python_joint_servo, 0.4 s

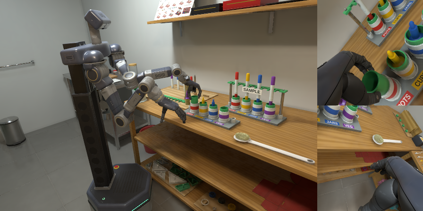R joints 12 26 15 109 10 -100 -22, 480 -322 131, 0 0 -100, 100 0 0, 96, tips 15 -12 123, 21 106 124, 4 106 125, -13 107 122, -28 104 102. L joints -57 71 74 65 -81 -60 22, 628 40 124, 1 3 -100, -92 -39 -2, 42, tips 15 -17 124, 23 -74 125, 6 -75 125, -10 -43 56, -22 -42 51. Torso joints 574. Base. Camera 520 -1315 602, -10 93 -36, 99 7 -9
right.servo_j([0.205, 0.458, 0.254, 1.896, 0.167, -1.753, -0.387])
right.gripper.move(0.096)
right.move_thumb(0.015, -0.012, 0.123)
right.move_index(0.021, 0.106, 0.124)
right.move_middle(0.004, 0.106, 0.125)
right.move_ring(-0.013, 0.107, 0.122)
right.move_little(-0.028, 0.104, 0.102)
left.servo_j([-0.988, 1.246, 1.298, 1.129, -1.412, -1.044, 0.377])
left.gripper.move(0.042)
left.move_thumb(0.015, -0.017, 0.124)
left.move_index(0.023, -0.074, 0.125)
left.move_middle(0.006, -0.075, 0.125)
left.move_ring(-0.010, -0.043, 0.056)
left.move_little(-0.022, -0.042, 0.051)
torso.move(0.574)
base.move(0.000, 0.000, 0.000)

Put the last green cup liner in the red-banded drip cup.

right.servo_j([0.205, 0.461, 0.253, 1.891, 0.165, -1.752, -0.387])
left.servo_j([-0.987, 1.239, 1.343, 1.187, -1.248, -0.993, 0.079])
left.gripper.move(0.027)
left.move_thumb(0.017, -0.047, 0.116)
left.move_index(0.022, -0.060, 0.122)
left.move_middle(0.006, -0.062, 0.121)
left.move_little(-0.021, -0.042, 0.051)
